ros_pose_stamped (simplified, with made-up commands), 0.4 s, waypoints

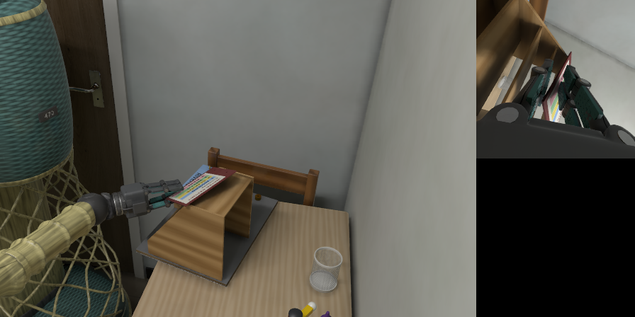R 523 109 200, 63 78 2, -12 8 99, 21. Camera 1124 -710 974, -37 75 -55, 88 47 5
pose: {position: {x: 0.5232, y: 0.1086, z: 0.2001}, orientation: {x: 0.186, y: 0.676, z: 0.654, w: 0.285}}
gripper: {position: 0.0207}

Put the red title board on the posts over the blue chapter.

pose: {position: {x: 0.5261, y: 0.1184, z: 0.1737}, orientation: {x: 0.179, y: 0.675, z: 0.655, w: 0.287}}
gripper: {position: 0.0000}
